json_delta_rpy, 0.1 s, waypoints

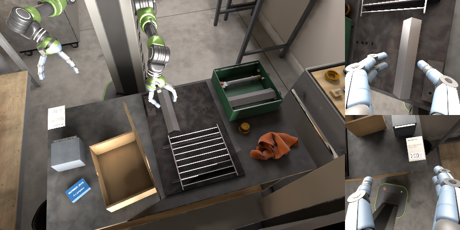R 373 -143 219, 48 13 -87, 26 -97 0, 126, tips 0 -75 146, 12 74 147, -12 74 147. L 411 326 87, 29 41 -87, 35 -89 -30, 65, tips 0 42 145, 12 -41 147, -12 -40 146. Base. Camera 1009 386 982, -50 -2 -86, -5 100 0

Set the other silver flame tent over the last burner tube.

{"right": {"position": {"x": -0.2, "y": 0.0, "z": 0.1}, "rotation": {"roll": 0.0, "pitch": 0.4, "yaw": -0.1}}, "left": {"position": {"x": 2.3, "y": 2.3, "z": -7.5}, "rotation": {"roll": -7.0, "pitch": 5.1, "yaw": -0.3}, "thumb": {"thumb_x": 0.0, "thumb_y": -0.1, "thumb_z": 0.0}, "index": {"index_x": 0.0, "index_y": -0.4, "index_z": 0.0}, "middle": {"middle_x": 0.0, "middle_y": -0.3, "middle_z": 0.0}}, "base": {"forward": -0.3, "left": 0.7, "turn_left": 0.0}}
